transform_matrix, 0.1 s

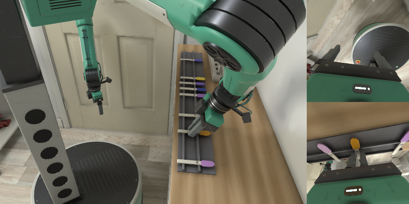R 304 -419 862, -38 27 -88, -57 -82 -1, 13. L 175 252 526, 0 0 -100, -2 -100 0, 110. Camera -77 -839 1412, 39 68 -62, 88 -48 1
right matrix: 0.731 -0.567 -0.379 0.304 -0.497 -0.823 0.273 -0.419 -0.467 -0.011 -0.884 0.862; gripper: 0.013
left matrix: 1.000 -0.015 0.001 0.175 -0.015 -1.000 0.001 0.252 0.001 -0.001 -1.000 0.526; gripper: 0.110

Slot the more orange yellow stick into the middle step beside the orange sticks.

right matrix: 0.731 -0.567 -0.380 0.304 -0.497 -0.824 0.273 -0.419 -0.467 -0.011 -0.884 0.862; gripper: 0.004
left matrix: 1.000 -0.013 0.001 0.175 -0.013 -1.000 -0.001 0.252 0.001 0.001 -1.000 0.526
